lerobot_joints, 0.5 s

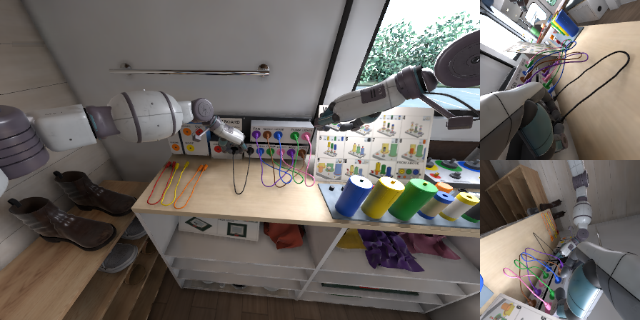R joints 147 75 -95 120 102 -49 -54, 708 -280 253, 64 -6 -77, 9 100 -1, 14, tips 24 34 133, 26 82 136, 9 54 93. L joints 129 34 -99 82 113 -44 -62, 891 27 50, 36 -3 -93, 5 100 -1, 1, tips 25 -43 133, 27 -73 136, 9 -56 78. Torso joints 288. Base. Head 0 35. Camera 263 0 454, 81 0 -58, 0 -100 0
{"right_j1.pos": 147.2, "right_j2.pos": 75.2, "right_j3.pos": -95.3, "right_j4.pos": 119.6, "right_j5.pos": 101.6, "right_j6.pos": -49.0, "right_j7.pos": -53.5, "right_grip.pos": 11, "right_thumb_x.pos": 24.2, "right_thumb_y.pos": 33.9, "right_thumb_z.pos": 132.7, "right_index_x.pos": 25.6, "right_index_y.pos": 82.1, "right_index_z.pos": 135.6, "right_middle_x.pos": 8.9, "right_middle_y.pos": 53.8, "right_middle_z.pos": 92.7, "left_j1.pos": 129.0, "left_j2.pos": 33.7, "left_j3.pos": -99.1, "left_j4.pos": 81.7, "left_j5.pos": 112.9, "left_j6.pos": -44.2, "left_j7.pos": -61.6, "left_grip.pos": 1, "left_thumb_x.pos": 25.3, "left_thumb_y.pos": -42.7, "left_thumb_z.pos": 133.0, "left_index_x.pos": 26.9, "left_index_y.pos": -72.6, "left_index_z.pos": 135.9, "left_middle_x.pos": 8.8, "left_middle_y.pos": -55.6, "left_middle_z.pos": 78.2, "t1.pos": 288.5, "forward.pos": 0.0, "left.pos": 0.0, "turn_left.pos": 0.0, "pan.pos": -0.1, "tilt.pos": 35.5}

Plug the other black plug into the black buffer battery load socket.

{"right_j1.pos": 147.1, "right_j2.pos": 75.2, "right_j3.pos": -95.3, "right_j4.pos": 119.5, "right_j5.pos": 101.7, "right_j6.pos": -49.0, "right_j7.pos": -53.6, "right_grip.pos": 12, "right_thumb_x.pos": 24.3, "right_thumb_y.pos": 33.4, "right_thumb_z.pos": 133.4, "right_index_x.pos": 25.6, "right_index_y.pos": 82.1, "right_index_z.pos": 135.5, "right_middle_x.pos": 8.9, "right_middle_y.pos": 53.8, "right_middle_z.pos": 92.8, "left_j1.pos": 132.1, "left_j2.pos": 34.6, "left_j3.pos": -98.7, "left_j4.pos": 83.5, "left_j5.pos": 113.5, "left_j6.pos": -46.3, "left_j7.pos": -59.2, "left_grip.pos": 7, "left_thumb_x.pos": 24.7, "left_thumb_y.pos": -35.7, "left_thumb_z.pos": 132.8, "left_index_x.pos": 26.1, "left_index_y.pos": -80.1, "left_index_z.pos": 135.4, "left_middle_x.pos": 8.9, "left_middle_y.pos": -54.6, "left_middle_z.pos": 83.7, "t1.pos": 288.6, "forward.pos": 0.0, "left.pos": 0.0, "turn_left.pos": 0.0, "pan.pos": -0.1, "tilt.pos": 35.5}
